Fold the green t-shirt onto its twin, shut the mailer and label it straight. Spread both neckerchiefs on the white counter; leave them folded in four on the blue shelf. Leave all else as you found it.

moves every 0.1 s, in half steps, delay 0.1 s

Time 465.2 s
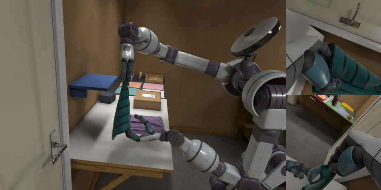C518 R485559494500600500493500400000t520550653i530560654m505561654e549539604 L494616493429442539570442542050t521477653i530407654m506407654e652682466

L494484500e486500497
L496488500e490500499
Le494500500
hold
hold
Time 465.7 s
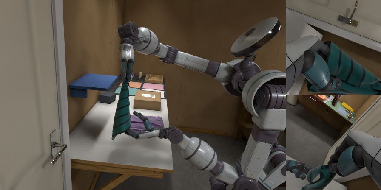C518 R485559494500600500493500400000t520550653i530560654m505561654e549540604 L493613494429442539570442542050t521477653i530407654m506407654e649682465

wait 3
L498500500498502500500t500497500i500503500m500503500
L496500500t500496500i500504500m500505500
L496500500i500504500m500505500
L496500502t500496500i500504500m500505500
R500500502 Li500504500m500505500
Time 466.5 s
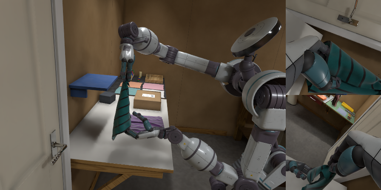C518 R485559494500600500493500400000t520550653i530560654m505561654e549540604 L492613494429442541570443542042t522474653i530410654m506411654e648682464

L498498502t500497500i500504500m500505500
Lt500497500i500504500m500505500
Lt500497500i500504500m500505500
Lt500497500i500504500m500505500
Lt500496500i500504500m500505500
